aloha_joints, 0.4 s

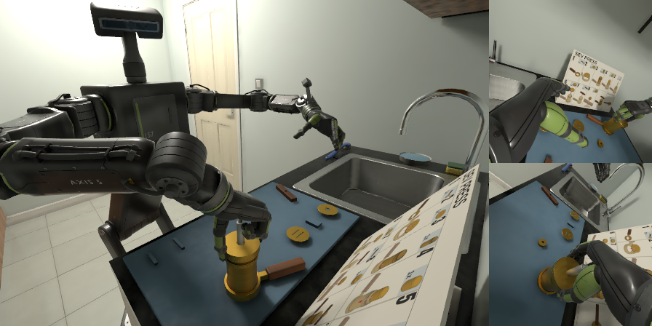R joints 89 48 -89 79 115 -63 -47, 553 -206 120, 0 0 -100, 33 94 0, 64, tips 15 7 125, 24 85 125, 6 85 125, -9 40 63, -21 39 57. L joints 79 58 -77 87 -49 35 -157, 582 169 235, -7 -90 -43, -100 7 0, 96, tips 15 12 123, 21 -106 124, 4 -106 125, -13 -107 122, -28 -104 102. Torso joints 473. Base. Camera 743 -488 420, -49 79 -37, 85 52 -3
[1.382, 1.018, -1.345, 1.524, -0.853, 0.603, -2.742, 1.00, 0.015, 0.012, 0.123, 0.021, -0.106, 0.124, 0.004, -0.106, 0.125, -0.013, -0.107, 0.122, -0.028, -0.104, 0.102, 1.546, 0.837, -1.546, 1.371, 2.007, -1.092, -0.813, 0.66, 0.015, 0.007, 0.125, 0.024, 0.085, 0.125, 0.006, 0.085, 0.125, -0.009, 0.040, 0.063, -0.021, 0.039, 0.057, 0.473, 0.000, 0.000, 0.000]

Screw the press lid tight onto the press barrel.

[1.378, 1.015, -1.344, 1.519, -0.851, 0.604, -2.746, 1.00, 0.015, 0.012, 0.123, 0.021, -0.106, 0.124, 0.004, -0.106, 0.125, -0.013, -0.107, 0.122, -0.028, -0.104, 0.102, 1.649, 0.921, -1.711, 1.621, 1.656, -0.844, -0.069, 0.51, 0.018, 0.044, 0.117, 0.022, 0.066, 0.123, 0.006, 0.068, 0.121, -0.010, 0.040, 0.058, -0.020, 0.039, 0.054, 0.474, 0.000, 0.000, 0.000]
